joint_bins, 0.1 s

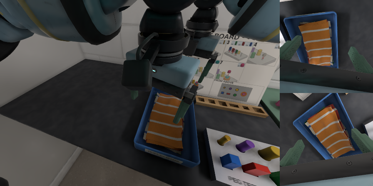R joints 145 24 -87 82 108 -103 -87, 547 -117 178, 0 0 -100, -53 -85 0, 110. L joints 150 13 -82 103 118 -96 62, 385 -11 180, 1 -1 -100, 52 85 -1, 110. Torso joints 296. Base. Head 6 43. Camera 230 8 362, 73 7 -68, 10 -100 0

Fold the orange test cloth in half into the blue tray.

130 124 127 127 130 128 143 255 127 138 130 134 128 123 113 255 127 128 128 128 128 128
